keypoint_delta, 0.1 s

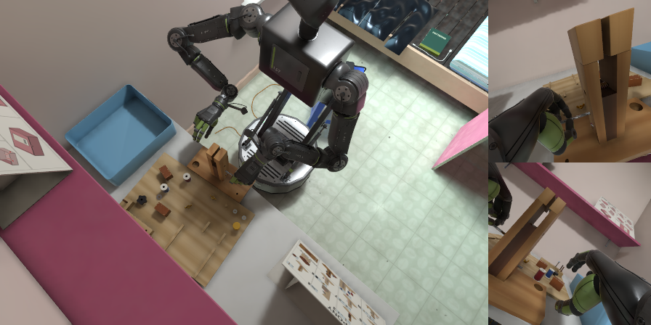R -168 1157 561, -44 64 -63, -37 -77 -52, 66, tips 15 6 125, 24 87 126, 6 88 126, -10 40 66, -21 39 60. L -32 1163 386, -45 89 2, 50 24 83, 0, tips 18 -38 105, 19 -54 108, 6 -45 65, -10 -42 57, -22 -41 52. Base. Camera 1261, 1 93 36, 100 -1 0

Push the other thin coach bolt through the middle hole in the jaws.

R500500500500500500500500500t500500500m500501500r500500500l500500500 L496499503503501503498499496t500497498i500502498m500500500r500501500l501501500 B500500500
